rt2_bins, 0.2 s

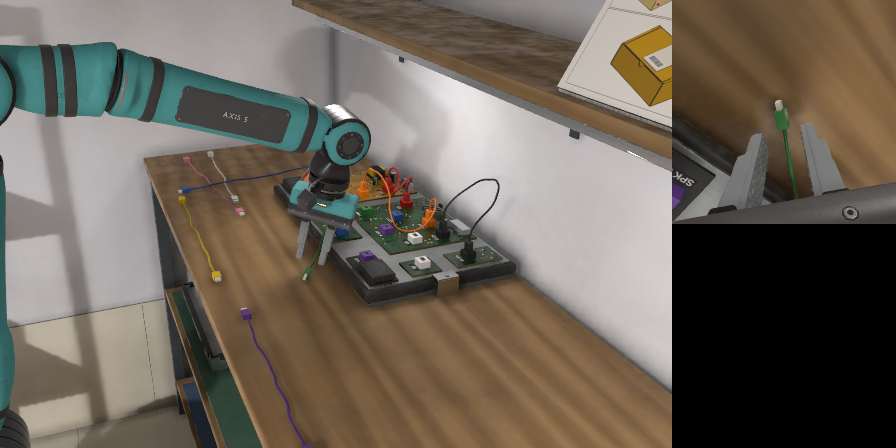R 617 -157 43, -15 16 -97, -57 79 22, 30. Base. Camera -136 -1011 616, 63 66 -41, 72 -69 -1

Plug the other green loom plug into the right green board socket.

0 126 130 119 128 128 128 186 128 128 128
